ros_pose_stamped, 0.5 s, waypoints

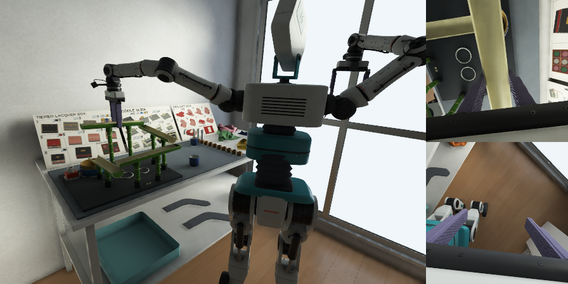R 300 -323 1225, 0 0 -100, 0 -100 0, 128. L -53 789 1046, 0 0 -100, 51 86 0, 47. Base. Camera -975 52 1285, 93 24 -28, 25 -97 3
right_pose: {position: {x: 0.3000, y: -0.3228, z: 1.2246}, orientation: {x: -1.000, y: 0.001, z: 0.000, w: 0.000}}
right_gripper: {position: 0.1280}
left_pose: {position: {x: -0.0533, y: 0.7893, z: 1.0459}, orientation: {x: -0.262, y: -0.965, z: -0.001, w: 0.001}}
left_gripper: {position: 0.0471}
base: {forward: 0.0000, left: 0.0000, turn_left: 0.000}

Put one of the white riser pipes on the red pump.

right_pose: {position: {x: 0.2990, y: -0.3232, z: 1.2247}, orientation: {x: -1.000, y: 0.001, z: 0.000, w: 0.000}}
left_pose: {position: {x: -0.0533, y: 0.7893, z: 1.0568}, orientation: {x: -0.258, y: -0.966, z: -0.001, w: 0.001}}
left_gripper: {position: 0.0621}
